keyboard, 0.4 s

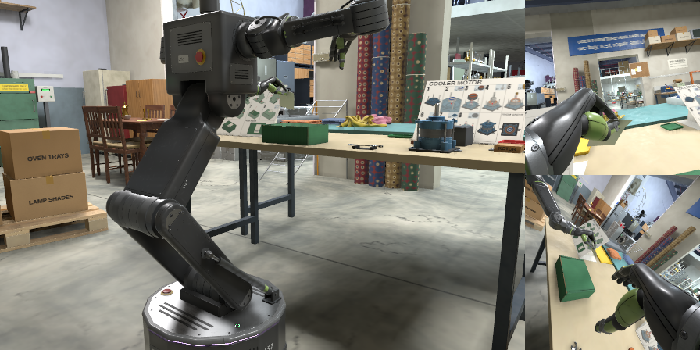R 277 -137 1551, -6 94 35, -16 -35 92, 88, tips 15 -5 124, 21 99 126, 4 98 126, -13 99 122, -28 99 105. L 107 -36 1915, 85 49 19, -30 74 -60, 0, tips 15 -41 124, 17 -53 125, 6 -44 65, -10 -42 58, -22 -41 52. Base. Camera 968, 0 18 98, 100 1 0

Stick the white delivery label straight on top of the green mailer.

R> a6 f26 w31 k5 q4 l2 x10 thumb 0 7 0 index 0 -3 0 middle 0 -4 0 ring 0 -5 0 little 1 -4 2 L> d8 f6 s34 k5 e5 l4
